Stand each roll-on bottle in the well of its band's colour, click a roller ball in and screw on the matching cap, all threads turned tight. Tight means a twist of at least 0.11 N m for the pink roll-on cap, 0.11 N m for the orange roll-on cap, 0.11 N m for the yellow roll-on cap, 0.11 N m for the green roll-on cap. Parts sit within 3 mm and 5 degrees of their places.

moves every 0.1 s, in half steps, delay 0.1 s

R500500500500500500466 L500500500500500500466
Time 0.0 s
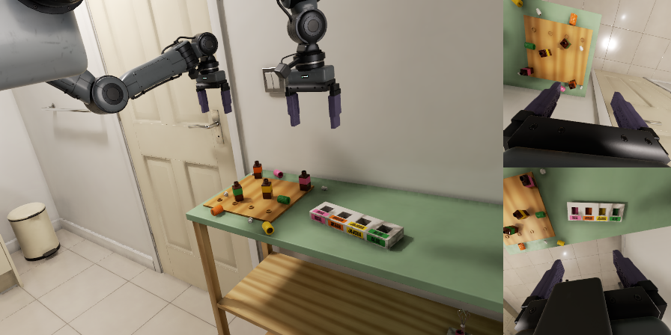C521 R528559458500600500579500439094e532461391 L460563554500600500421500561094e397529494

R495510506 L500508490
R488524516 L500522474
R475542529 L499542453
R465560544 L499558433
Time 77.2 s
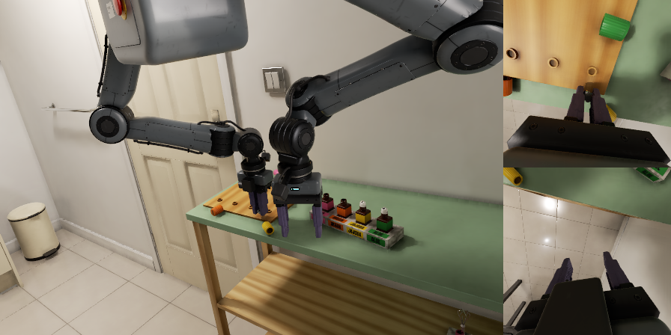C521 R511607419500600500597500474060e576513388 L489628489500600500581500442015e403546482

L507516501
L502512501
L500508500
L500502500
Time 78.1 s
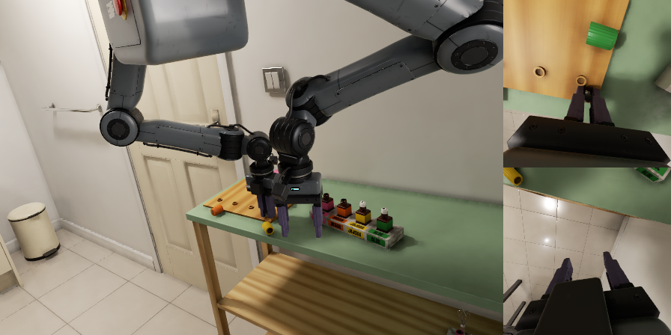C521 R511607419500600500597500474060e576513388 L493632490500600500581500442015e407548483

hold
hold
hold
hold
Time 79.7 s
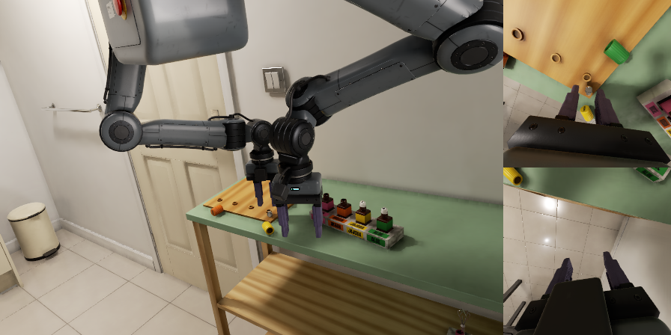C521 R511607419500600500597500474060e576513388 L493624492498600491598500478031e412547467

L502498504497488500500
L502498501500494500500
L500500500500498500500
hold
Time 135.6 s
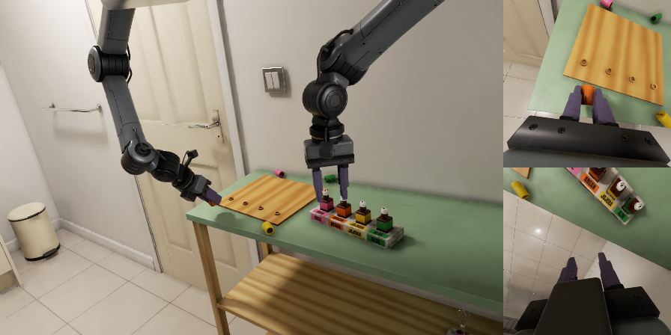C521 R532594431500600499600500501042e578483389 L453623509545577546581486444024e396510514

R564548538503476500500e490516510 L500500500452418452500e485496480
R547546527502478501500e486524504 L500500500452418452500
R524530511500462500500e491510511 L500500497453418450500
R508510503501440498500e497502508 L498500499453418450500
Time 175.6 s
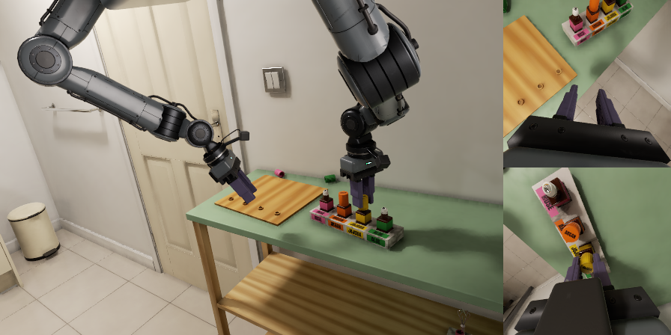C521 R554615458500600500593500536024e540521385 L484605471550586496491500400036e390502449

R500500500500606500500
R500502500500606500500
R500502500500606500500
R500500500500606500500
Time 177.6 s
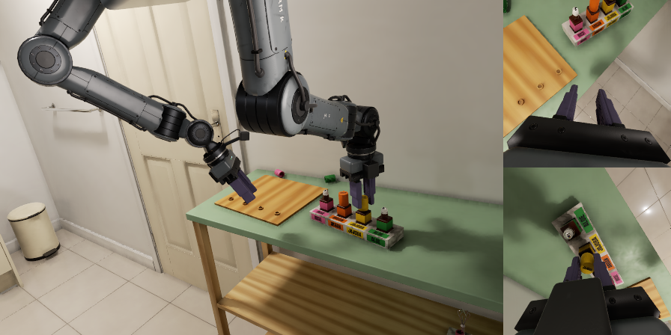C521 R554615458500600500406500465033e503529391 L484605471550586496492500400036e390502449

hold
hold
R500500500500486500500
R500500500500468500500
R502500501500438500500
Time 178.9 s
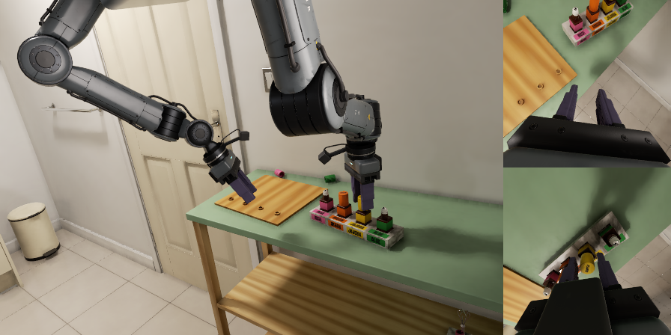C521 R554615458501600500527499404038e517528383 L484605471551586496492500400036e390502449

R500500500502396501500
R500500500499394502500
R500498503499394502500
R500500500500396500500 L500500500
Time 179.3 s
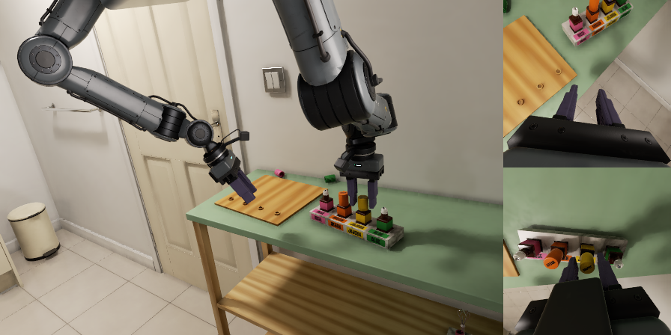C521 R554615458500600500589500454038e528526383 L484605471551586496492500400036e390502449

R501500498500396500500
R500500500499394502500
R502500501499394502500
R500500500500396500500
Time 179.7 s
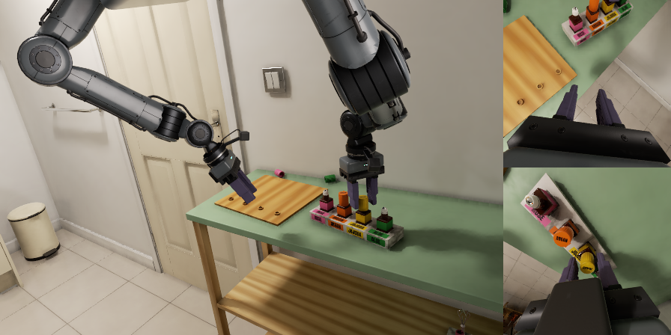C521 R554615458500600500594500533038e540521385 L484605471551586496492500400036e390502449

R500500497500396500500
R500500500499394502500
R500500503499394502500
R499498502500394500500
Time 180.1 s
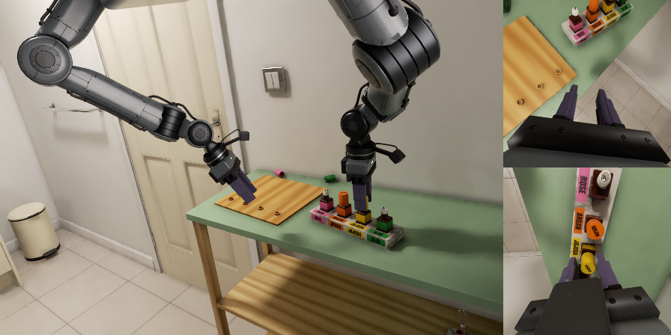C521 R554615458500600500541500591038e550515388 L484605471551586496492500400036e390502449

R498498499500394500500
R500500500499396502500
R502500501499394502492
R500500500502394501500
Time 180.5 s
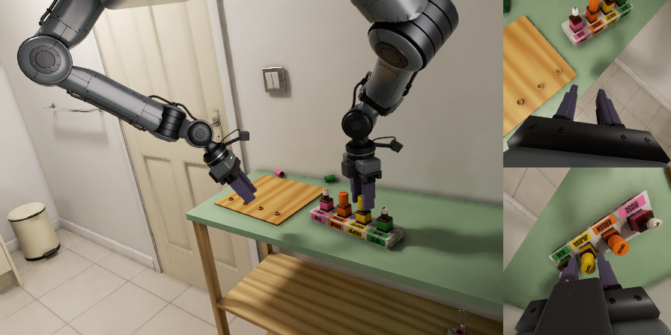C521 R554615458500600499453501588038e558507394 L484605471551586496492500400036e390502449

R500500500502400501500
R500500500500426500500
R500498503500456500500
R500498500500480500500
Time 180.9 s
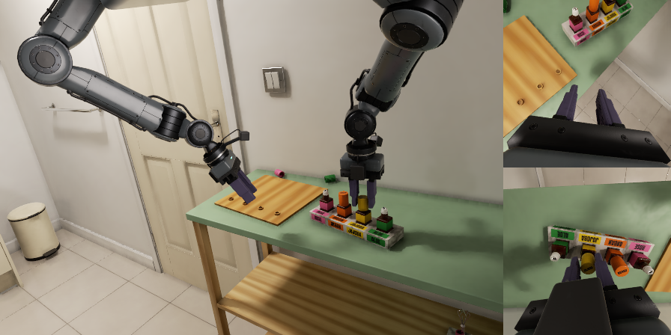C521 R554615458500600500411500545030e562503397 L485605471551586496492500400036e390502449

hold
hold
R500500500500500500485
hold
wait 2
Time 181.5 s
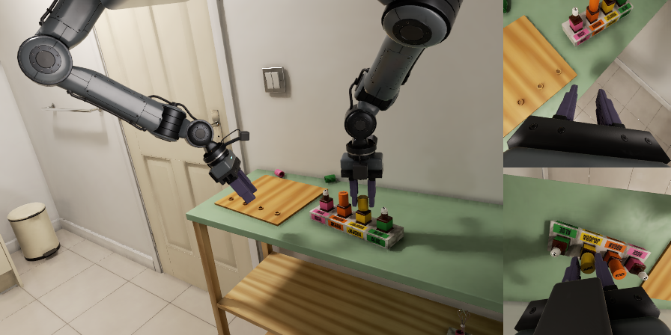C521 R554615458500600500407500537030e562502397 L484605471550586496492500400036e390502449

hold
hold
R500500500500502500500
R500502500500514500500
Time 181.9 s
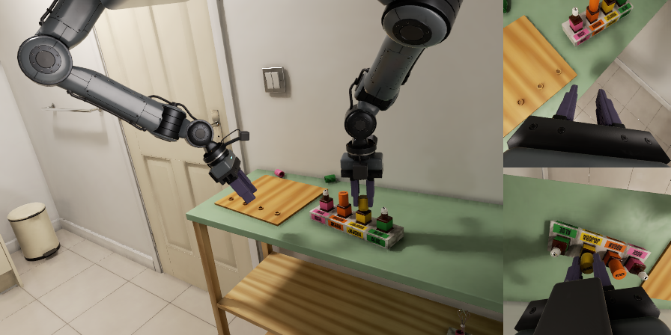C521 R554615458500600500407500537024e562502397 L484605471550586496492500400036e390502449

R500502500500532500500
R500502500500564500500
R500502500500592500500
R500502500500604500500
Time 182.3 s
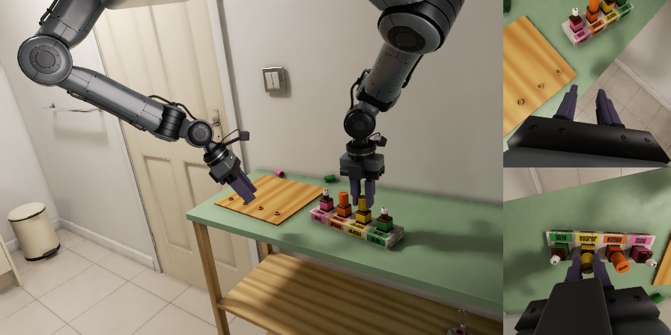C521 R554615458500600500426500567024e561504396 L484605471550586496492500400036e390502449

R500502500500608500500
R500502500500608500500
R500502500500606500500
R500502500501608498500
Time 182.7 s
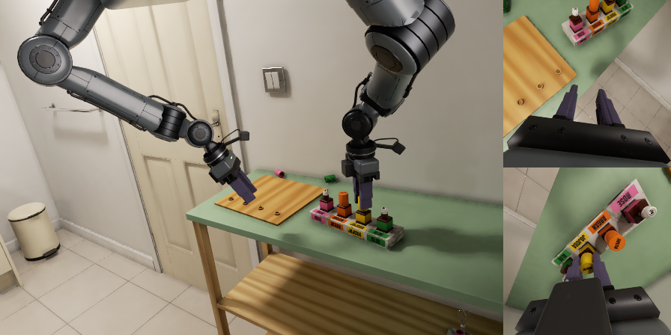C521 R554615458500600499498501600024e555511391 L484605471550586496491500400036e390502449

R500502500501608498500
R500502500500606500500
R502502501500606500500
R500502500501608498500
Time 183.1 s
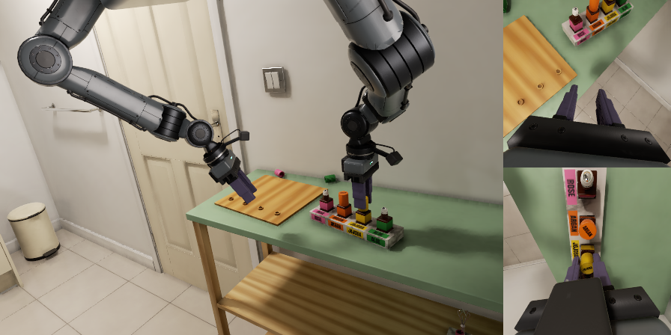C521 R554615458500600500571500570024e547517387 L484605471550586496491500400036e390502449

R500502500501606498500
R500502500500606500500
R502502501500606500500
R500502500500606500500
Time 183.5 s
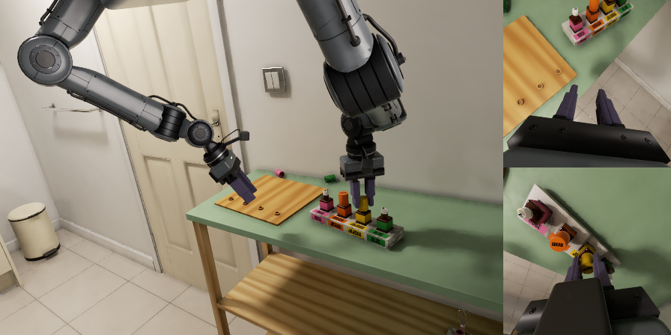C521 R554615458500600500599500486024e533524384 L484605471550586496491500400036e390502449

R500502500500608500500
R500502500500606500500
R500502500498606499500
R500502500498606499500
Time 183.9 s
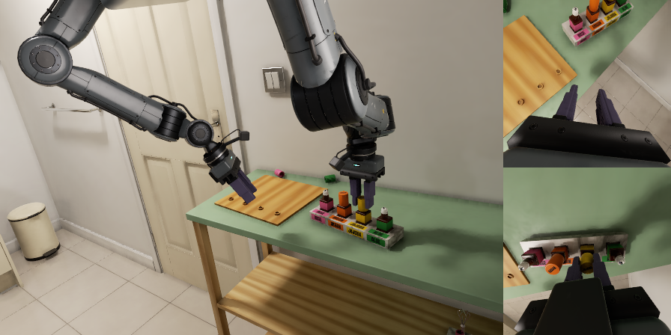C521 R554615458499600500565500424024e524527383 L484605471550586496491500400036e390502449

R501502498501606498500
R501502498501606498500e463506504
R500502500500606500500
R500502500500606500500
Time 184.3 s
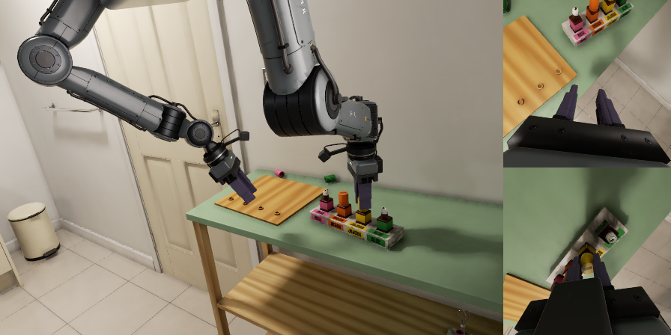C521 R554616458500600500490500401024e514529384 L484605471550586496492500400036e390502449

R500502500498606499500
R500502500498606499500
R500502500500602500500
R498502499500576500500e482500516
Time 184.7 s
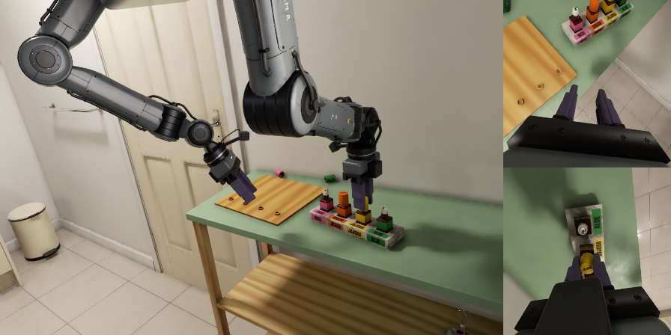C521 R554616458500600500421500439024e506529388 L484605471550586496492500400036e390502449

R500502500500544500514
R500500500500520500500
hold
R500500500
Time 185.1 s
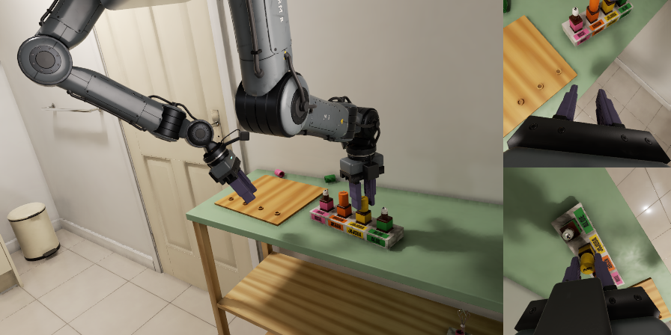C521 R554616458500600500406500466036e503529391 L484605471550586496492500400036e390502449

hold
hold
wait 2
R500500500500476500500
R500500500500450500500
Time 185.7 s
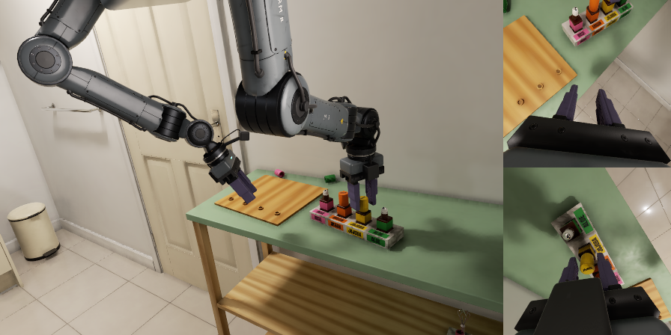C521 R554616458500600500407500463038e503529391 L484605471550586496492500400036e390502449

R502500501500424500500
R502500501500402500500
R500500500500394500500
R498500499500392500500
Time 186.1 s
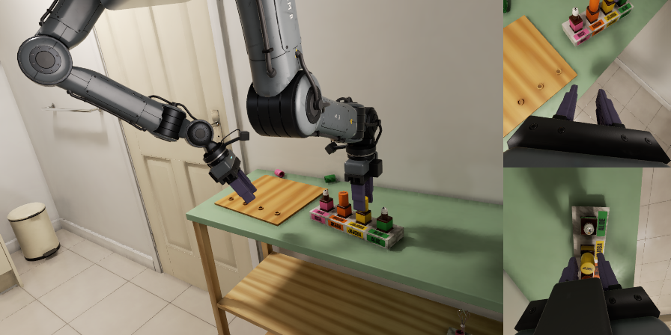C521 R554616458501600500447500415038e508529387 L484605471550586496492500400036e390502449

R500500500499392502500e542496485
R500500500499394502500
R503500500502394501500
R500500500500392503500
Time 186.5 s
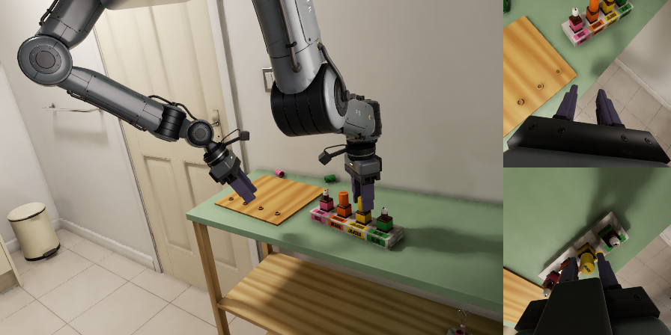C521 R554616458501600500527500404038e516528383 L485605471551586496492500400036e390502449

R500500500499392502500
R502500501500394500500
R500500500502394501500e560482504
R500500500499392502500
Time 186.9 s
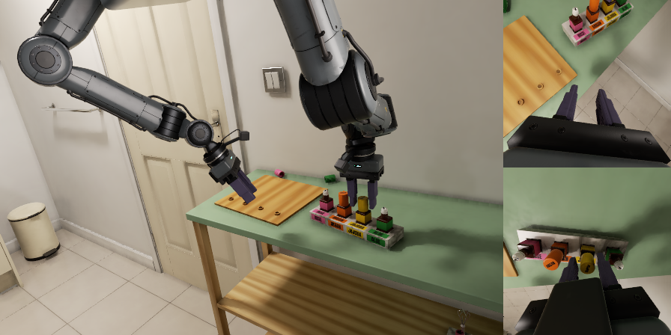C521 R554616458501600500589499455038e527526383 L484605471551586496492500400036e390502449

R502500501499392502500
R499500502499394502500
R500500500500394500500
R500500500500392500500
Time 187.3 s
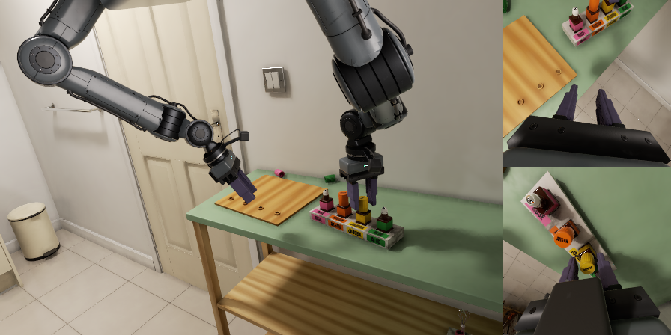C521 R554616458501600500593500536038e540521385 L484605471551586496492500400036e390502449

R501500498499392502500
R500500500499394502500
R499498502502392501500
R500500500502392501500
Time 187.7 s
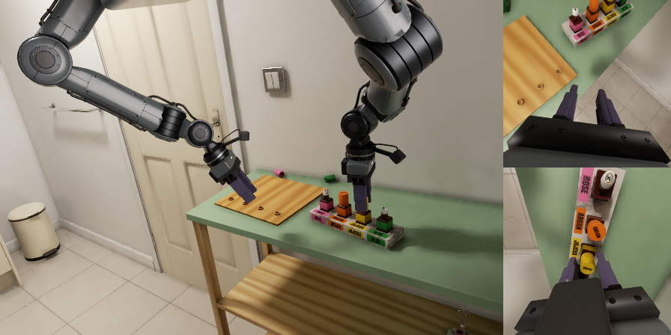C521 R554616458500600500537500593038e550515389 L484605471551586496492500400036e390502449

R501500498500394500500
R502500501500392500492
R499498502500392500500
R500498500500396500500
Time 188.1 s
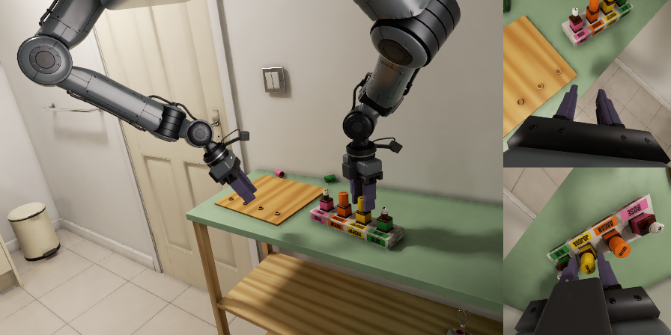C521 R554616458500600500456500590038e557509393 L484605471551586496492500400036e390502449

R500500500500416500500
R500500500500440500500
R499500502499468502500
hold
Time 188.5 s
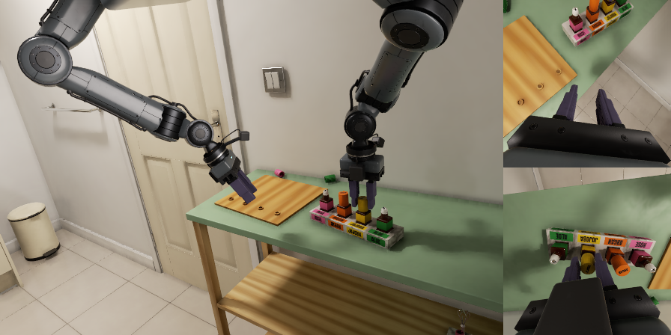C521 R554616458500600500415500552030e562503397 L484605471551586496492500400036e390502449

R500500500500500500500
R498500499500500500485
hold
hold
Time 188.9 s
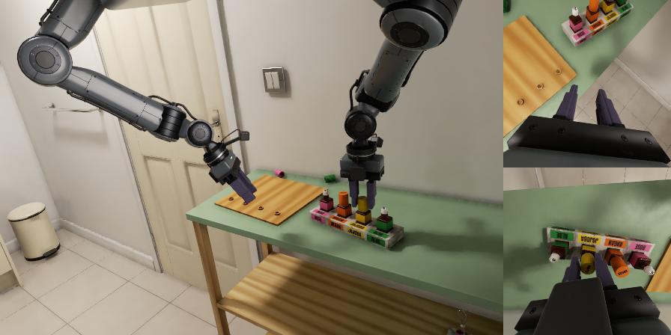C521 R554616458500600500414500550030e562503397 L484605471550586496492500400036e390502449

hold
hold
hold
R500500500500504500500
R500500500500524500500
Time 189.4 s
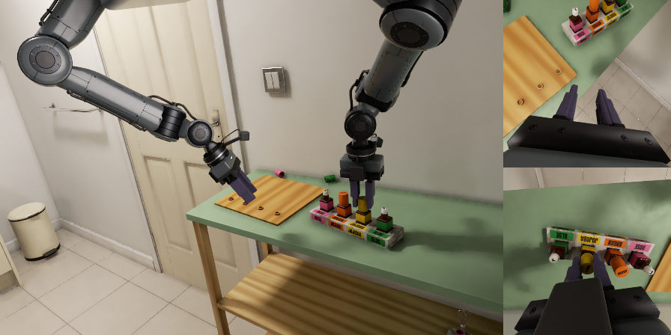C521 R554616458500600500414500550024e562503397 L484605471550586496492500400036e390502449

R500500500500548500500
R500500500500576500500
R500500500500596500500
R500500500500606500500
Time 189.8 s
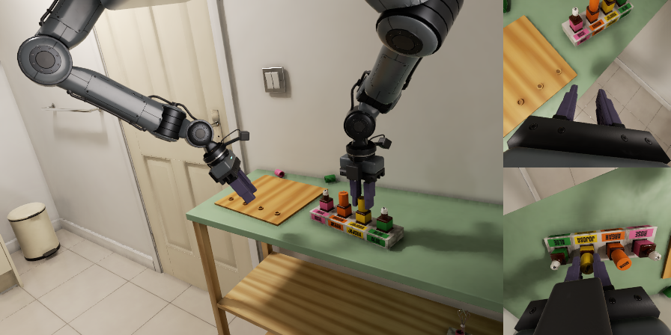C521 R554616458500600500445500583024e558507394 L484605471550586496492500400036e390502449

R500500500500608500500
R500502500500608500500
R500502500500608500500
R501500498500608500500
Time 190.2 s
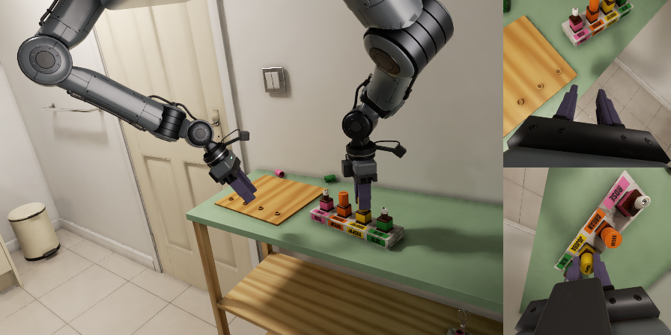C521 R554616458500600500513500599024e553512390 L484605471550586496491500400036e390502449

R501500498500608500500
R500500500498608499500
R500502500498608499500
R500500500500608500500
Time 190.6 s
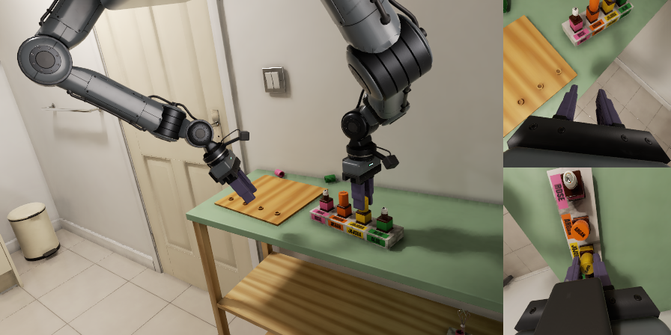C521 R554616458500600500582500557024e545518386 L484605471550586496491500400036e390502449

R501500498500608500500
R500500500500608500500
R500500500500608500500
R500500500500608500500
